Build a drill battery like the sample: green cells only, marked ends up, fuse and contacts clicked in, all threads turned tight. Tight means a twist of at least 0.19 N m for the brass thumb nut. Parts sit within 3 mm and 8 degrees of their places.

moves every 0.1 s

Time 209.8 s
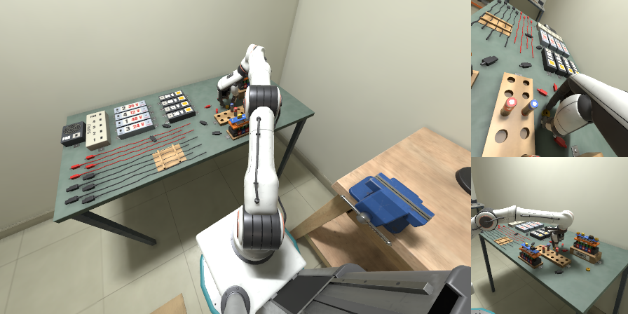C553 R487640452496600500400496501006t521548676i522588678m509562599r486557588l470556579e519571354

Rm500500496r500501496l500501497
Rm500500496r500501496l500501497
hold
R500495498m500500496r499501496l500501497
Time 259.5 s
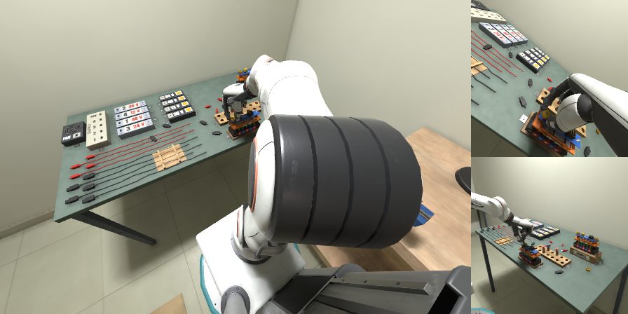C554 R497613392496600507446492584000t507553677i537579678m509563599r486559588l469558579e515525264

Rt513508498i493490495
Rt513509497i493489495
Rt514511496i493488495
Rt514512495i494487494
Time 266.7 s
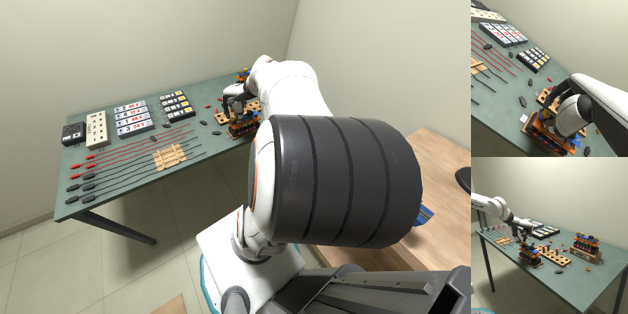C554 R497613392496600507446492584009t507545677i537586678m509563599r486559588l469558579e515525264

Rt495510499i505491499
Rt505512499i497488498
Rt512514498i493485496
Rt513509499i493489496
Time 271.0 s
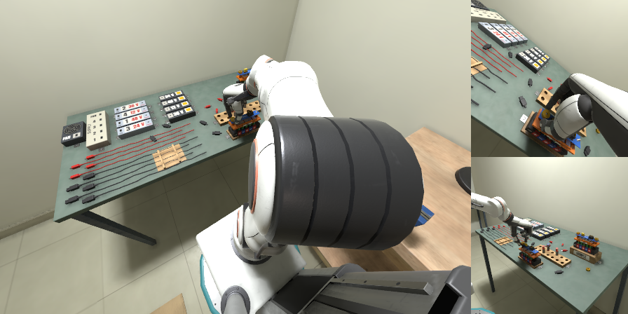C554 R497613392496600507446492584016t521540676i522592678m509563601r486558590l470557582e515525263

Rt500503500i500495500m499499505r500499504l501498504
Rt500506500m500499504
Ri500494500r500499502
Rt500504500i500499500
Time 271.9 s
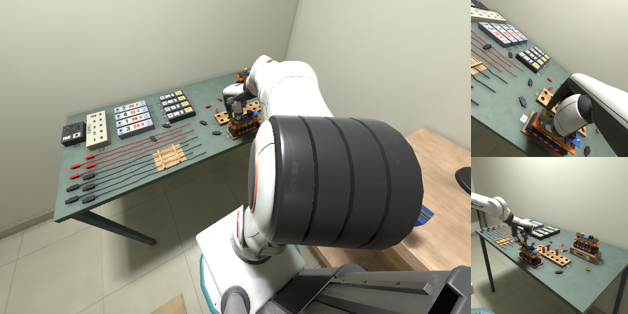C554 R497613392496600507446492584007t521546676i522586678m509562600r486557589l470556580e515525263

Rt502515496r500500496
Rm500500496r500501496l500501497
Rm500500496r500501496l500501497
hold
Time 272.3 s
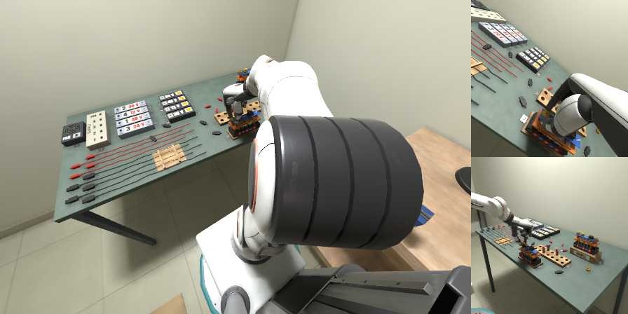C554 R497613392496600507446492584007t521546676i522586678m509563595r486558584l470558576e515525263

Rm500500496r500501496l500501497
hold
Rm500500496r499501497l500501498
hold
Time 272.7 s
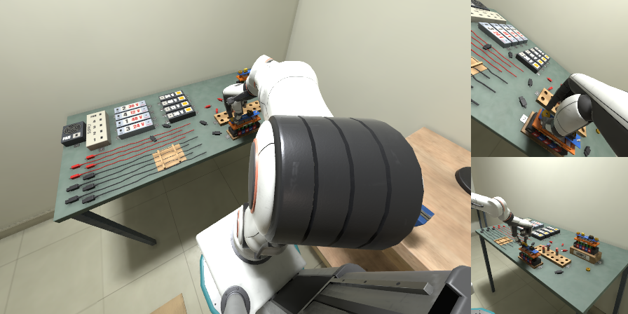C554 R497613392496600507446492584007t521546676i522586678m509563591r486559580l469559573e515525263

Rm500501497r499502499l500501499
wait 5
Rt501511497i502490497m500500501r500500501l500500501
Rt500497500i500503500m500500503r500499503l500499502
Rt499495500i501505500m500499504r500499503l501499503
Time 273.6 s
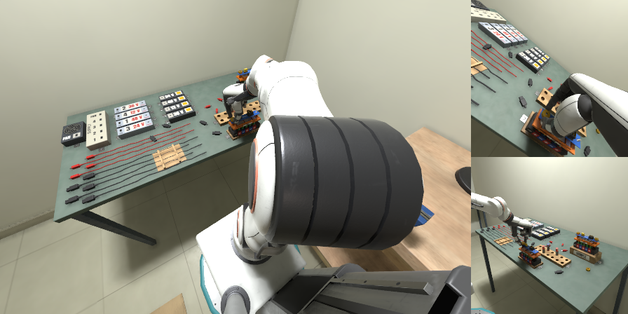C554 R497613392496600507446492584010t521544676i522588678m509564591r486559582l468559574e515525263

Rt494497500i506503500m500499504r500499503l501499503
Rt487502500i512498500m500500503r500500503
Rt484507500i515493500m500500503l501500502
Rt488509500i511491500r500500502
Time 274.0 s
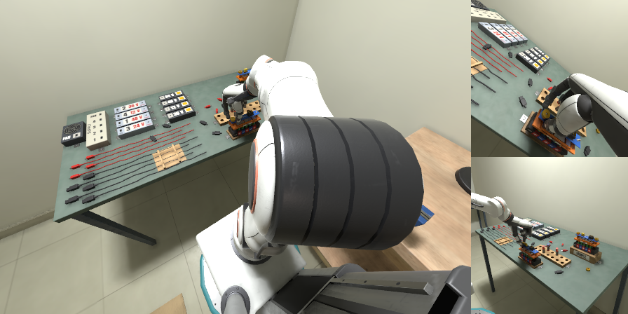C554 R497613392496600507446492584009t508545677i535587678m509563595r486559585l469559577e515525263

Rt497510500i503491499m500500502l500500501
Rt507512499i496488497r500499502l500500501
Rt512514498i493485496m500500501
Rt514509499i494489497m500500501l501500501
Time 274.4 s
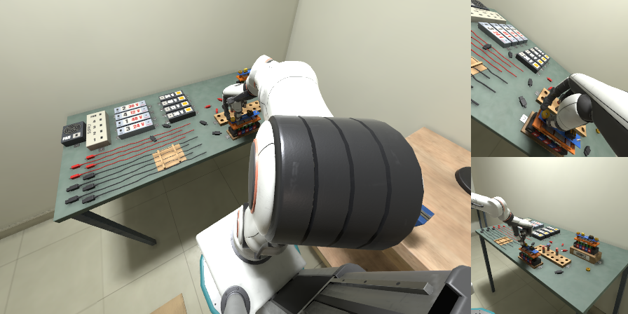C554 R497613392496600507446492584000t506554677i537579679m509563597r486558587l469558578e515525263

Rt513508499i494489496
Rt513509498i494489495r500500501
Rt514509497i494489494m500500501
Rt514510497i493489495l500500501
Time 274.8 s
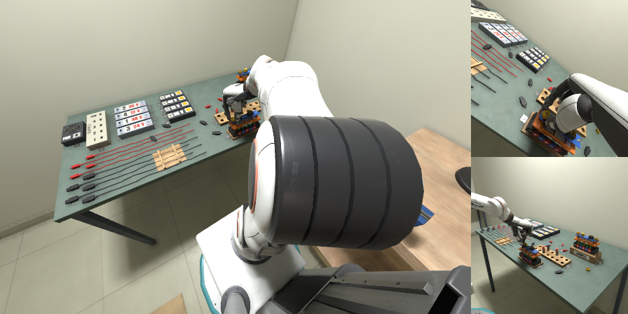C554 R497613392496600507446492584000t509551676i533582678m509563598r486558588l469558579e515525263

Rt515511496i493488495
Rt516512496i494487495
Rt516514496i495486495
hold
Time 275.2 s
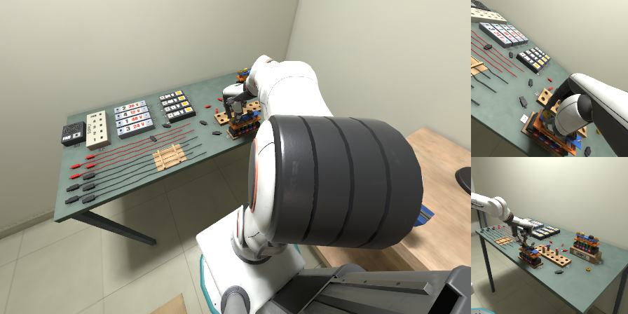C554 R497613392496600507446492584006t514547676i524585679m509563598r486558588l469558580e515525263

Rt508498500i497502500
Rt507496500i499504500
Rt506495500i499505499
Rt498497500i503502499
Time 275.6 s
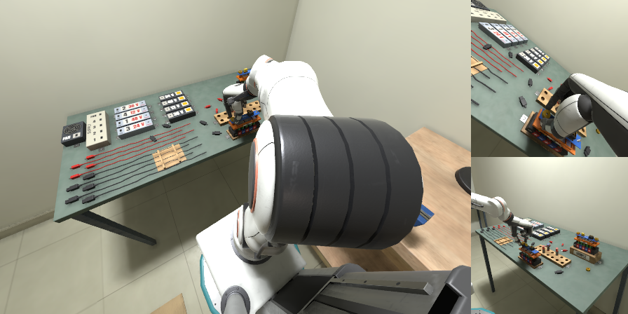C554 R497613392496600507446492584013t521542676i523590678m509563598r486558588l469558580e515525263

Rt490501500i510499500
Rt484506500i514495500
Rt485509500i513492500
Rt493509500i506492500
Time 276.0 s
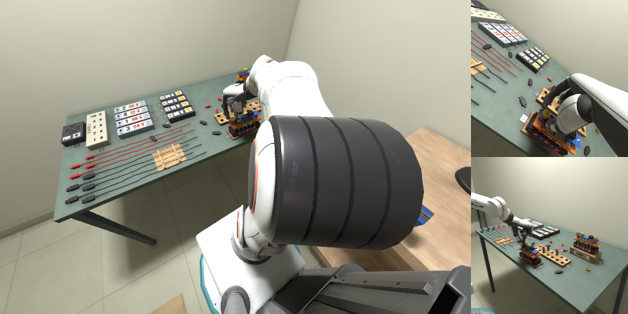C554 R497613392496600507446492584004t503548677i539584678m509563598r486558588l469558580e515525263

Rt504511499i499489498
Rt511514498i493486496
Rt512513498i493486496
Rt513508499i495490497
Rt514508499i495490496
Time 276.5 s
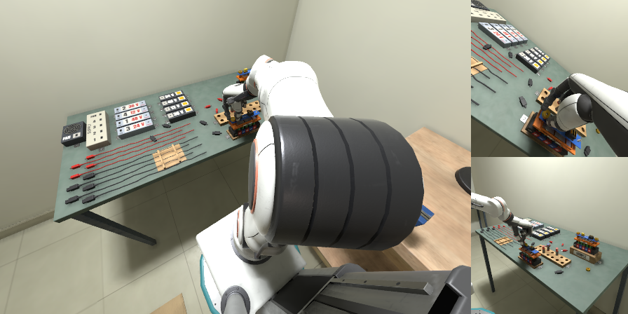C554 R497613392496600507446492584000t506553677i536579679m509563598r486558588l469558580e515525263

Rt514509498i494490495
Rt515509497i493490495
Rt517510497i494489495
Rt518511497i494488495
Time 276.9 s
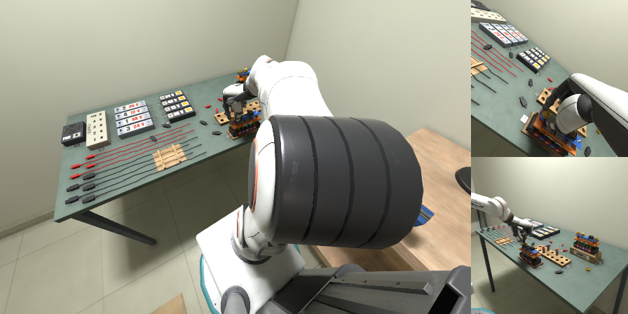C554 R497613392496600507446492584000t506551675i531582678m509563598r486558588l469558580e515525263

Rt519512497i495488495
Rt519513496i496487495
hold
Rt509495501i498504500
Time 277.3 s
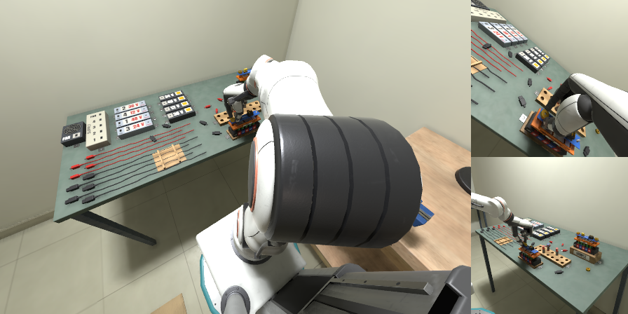C554 R497613392496600507446492584003t516550676i523584678m509563598r486558588l469558580e515525263

Rt505492501i499507500
Rt502493501i501506500
Rt494498500i507501500
Rt486503500i512497500
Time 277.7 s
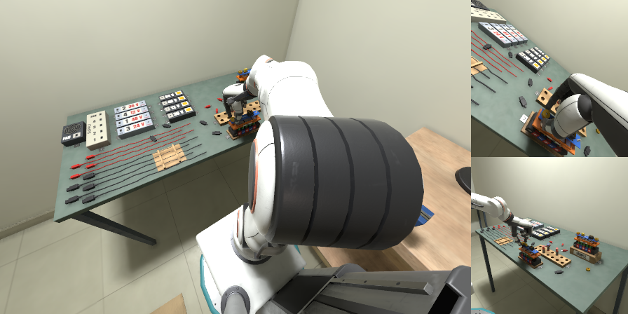C554 R497613392496600507446492584013t520542677i524590678m509563598r486558588l469558580e515525263

Rt484508500i514493500
Rt490509500i510492500
Rt500511499i502490499
Rt509513499i495487497
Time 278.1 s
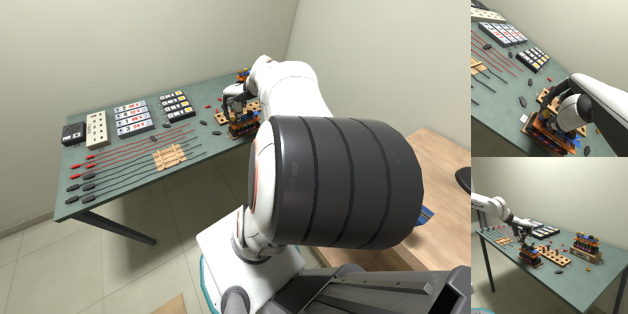C554 R497613392496600507446492584000t504552677i539581678m509563598r486558588l469558580e515525263

Rt512514498i493485495
Rt513508499i494489496
hold
Rt513508498i494490496
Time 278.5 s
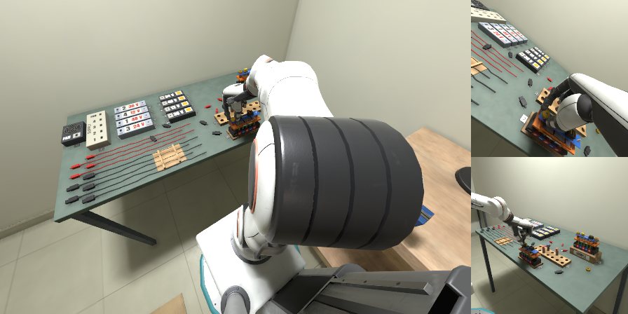C554 R497613392496600507446492584000t507553677i536580678m509563598r486558588l469558580e515525263

Rt514509497i493489495
Rt515510497i493489495
Rt516511497i494488495
Rt517513496i495487495
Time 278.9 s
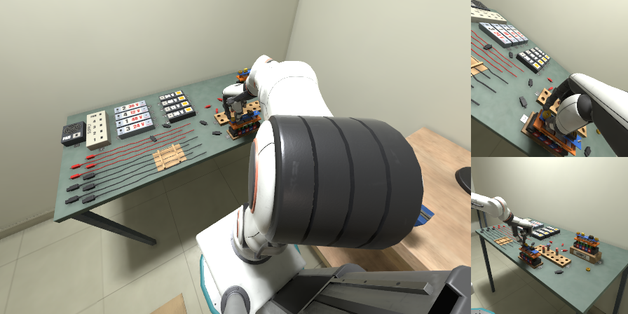C554 R497613392496600507446492584002t508550676i530583678m509563598r486558588l469558580e515525263

Rt518513496i495487495
hold
Rt510512497i499488496
Rt508503499i500497498
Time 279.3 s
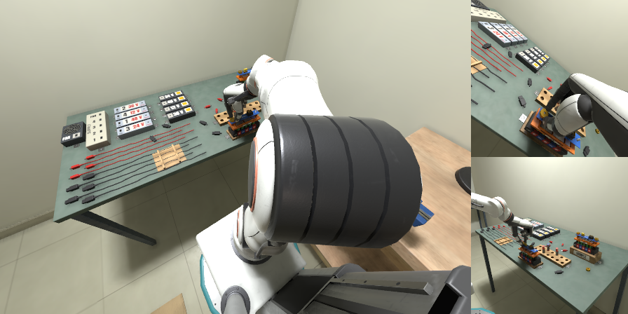C554 R497613392496600507446492584003t516549676i523584678m509563598r486558588l469558580e515525263

Rt504493501i499506500
Rt504492501i499507500
hold
Rt501498500
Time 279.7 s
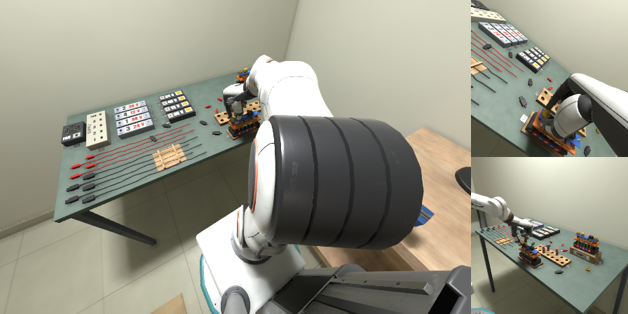C554 R497613392496600507446492584014t520542677i522590678m509563598r486558588l469558580e515525263

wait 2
Rm500500502r500500501
Rt501500500m499500503r500499504l501498504
Rm499500503r500498504
Rt501496500i500504500m499500503r500500503l501498504
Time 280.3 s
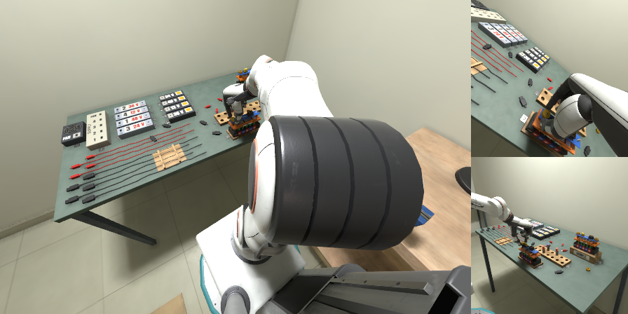C554 R497613392496600507446492584014t521542676i522592678m509563601r486557592l470556583e515525263

R500498500t500494500i499505500m500500503r500500502
R500494500m500500503
R501485501m500499502
R503477503i500501500m500499502
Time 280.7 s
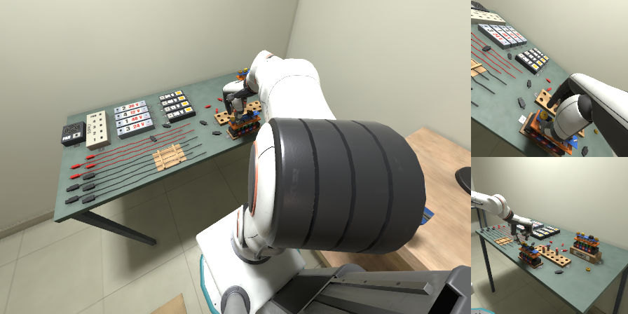C554 R497610392496600507446492584022t521536676i521596678m509563605r486557594l470556585e515525263

R508474510
R514478519
R521489530500502500500
R526501537500504500500
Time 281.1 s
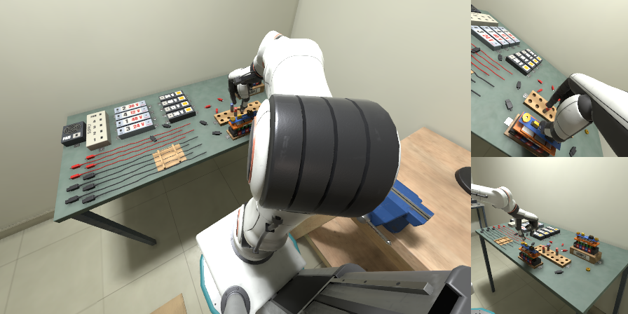C554 R504601402496600507448492585022t521536676i522596678m509562606r486557594l470556585e515525269

R528510540499505500500
R528515539500505500500
R529517539500505499500
R528517538501505499500
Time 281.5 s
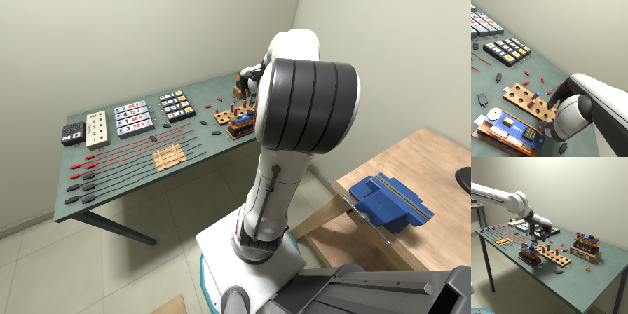C554 R516608419497600505454494589022t521536676i522596678m509562606r486557594l470556585e518525287

R529517539501505499500
R528516538501505499500
R528516538501505499500
R527516538501505499500
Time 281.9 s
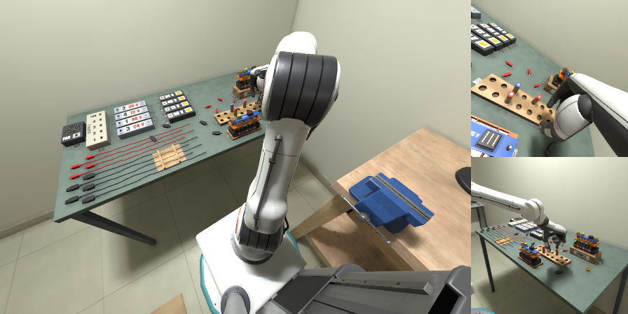C553 R526618438497600504459495591022t521536676i522596678m509562606r486557594l470556585e523534309

R528517539501505499500
R527516538501505499500
R527516538501505500500
R528516538501505499500
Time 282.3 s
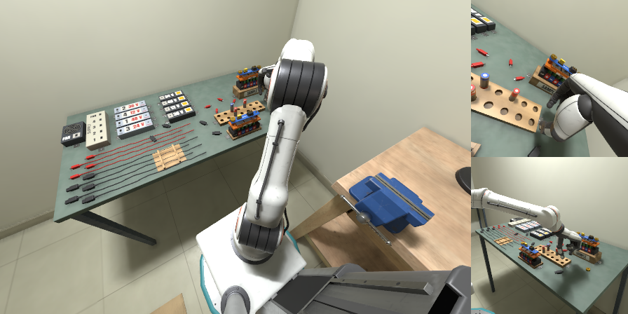C553 R540626456498600503466496594022t521536676i522596678m509562606r486557594l470556585e529543325

R528517539502505499500
R527516539502505499500
R526515537501505499500
R525514535501504499500
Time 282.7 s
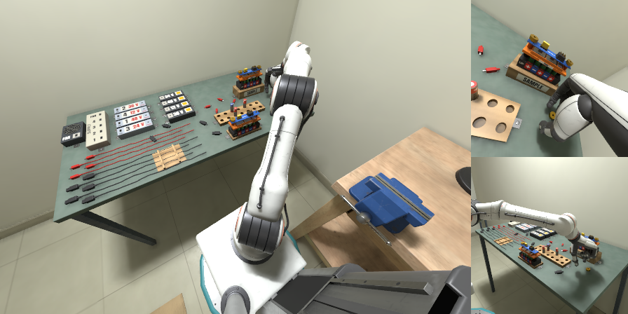C553 R552634473499600502472497596022t521536676i522596678m509562606r486557594l470556585e536558341

R521512529502504499500
R516508522502503499500
R508503511
R502500503
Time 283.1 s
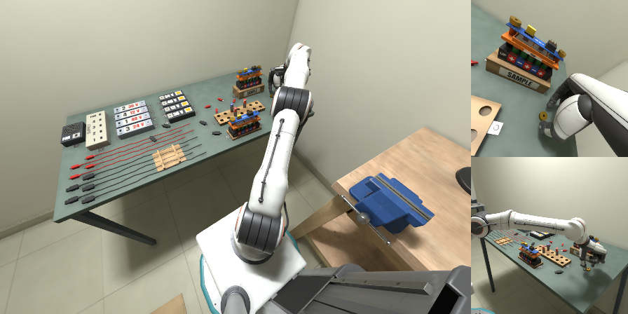C553 R557637481499600503475497597022t521536676i522596678m509562606r486557594l470556585e539570349

hold
hold
hold
hold
R499498498
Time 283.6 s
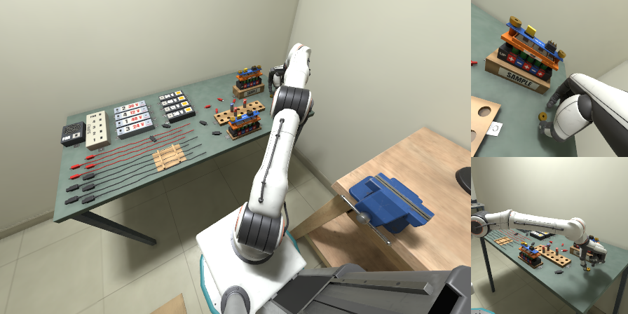C553 R557637481500600504475496597022t521536676i522596678m509562606r486557594l470556585e539570349

hold
hold
hold
R500499498
R500501497
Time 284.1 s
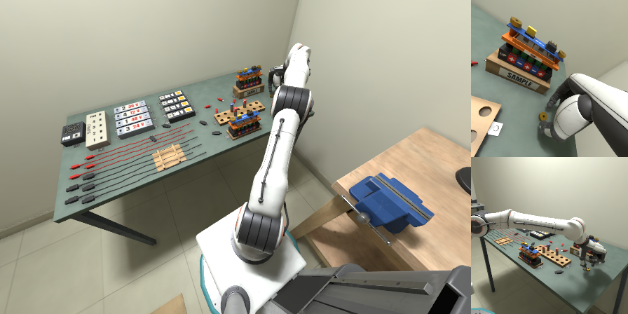C553 R557637481500600504475496597022t521536676i522596678m509562606r486557594l470556585e539569349

R500502497
R500503498
R500503498
R500504498
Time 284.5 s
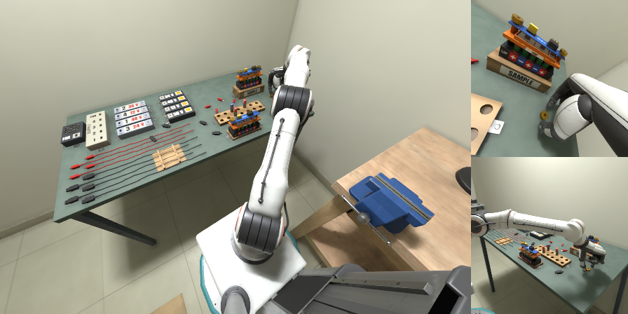C553 R557639480500600504475496597022t521536676i522596678m509562606r486557594l470556585e539569349

R500504499
R500503499
R499504499
R500499499
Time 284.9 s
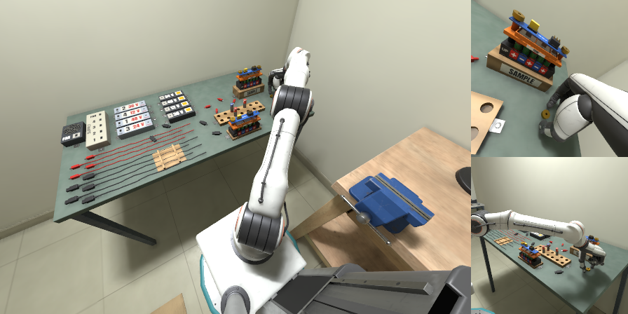C553 R557640480500600504475496597022t521536676i522596678m509562606r486557594l470556585e539569349

hold
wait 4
Rt500502500i499498500
Rt500504500i499495500
Ri500495500
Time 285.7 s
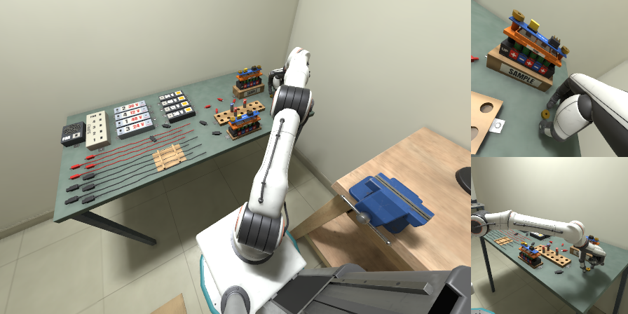C553 R558640480500600504475496597020t521537676i521595678m509562606r486557594l470556585e539569349

R499499499t500504500i500494500
Rt500504500i500494500
Rt500504500i500494500
Rt500504500i501494500
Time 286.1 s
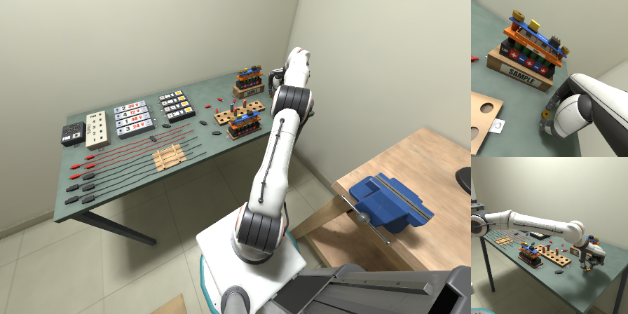C553 R557640480500600504475496597012t521542676i522587678m509562606r486557594l470556585e539569349

Rt500504500i501494500
Rt500501500i500498500
Rt501505499i501495498m500500498r500500499l500500499
Rt501509498i501491497m500499495r500500496l500500496
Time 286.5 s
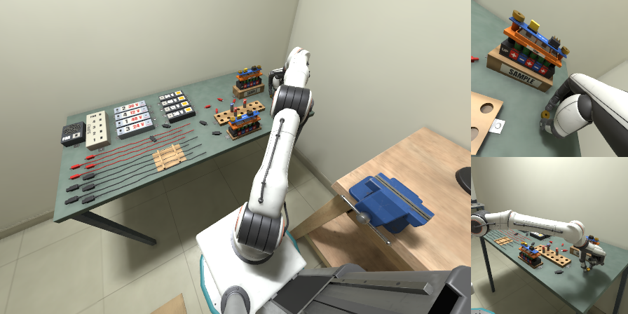C553 R557640480500600504475496597010t521542677i522585679m509562605r486557594l470556585e539569349

Rt501512497i502489496l501500496
Rm500500495r500500496l501501496
Rt501513497i501489497m500500495r500500496l501501496
Rt501512497i501489497r500500496
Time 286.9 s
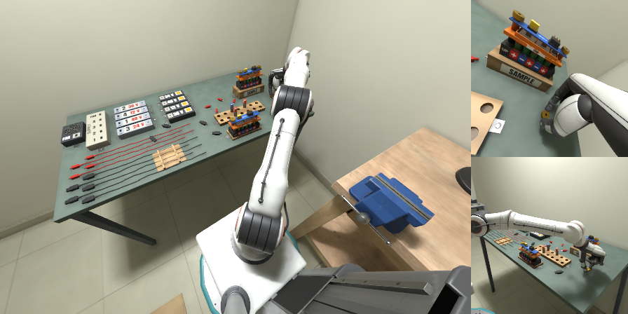C553 R557640480500600504475496597008t521543677i523583678m509562600r486557589l470556580e539569349

Rm500500496r500501496l500501497
Rm500500496r500501496l500501497
hold
Rm500500496r500501496l500501497
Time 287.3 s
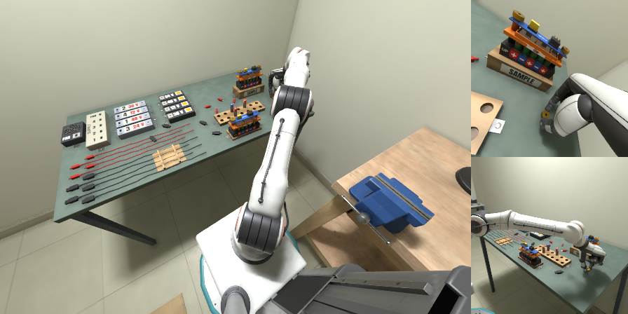C553 R557640480500600504475496597008t521543677i522583678m509562594r486558583l470558575e539569349

R500498498
R498490495m500501496r499502498l500501498
R496480491
R490474479500498500500t502513497m500502498r499502499
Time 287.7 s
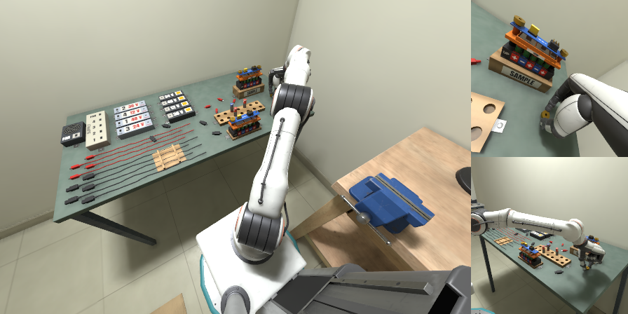C553 R557637479500600504475496597009t521543677i522583678m509563590r486559580l469559573e538566347

R484478466500495500500
R480480458500494500500
R478482454499493500500
R478482454498493500500
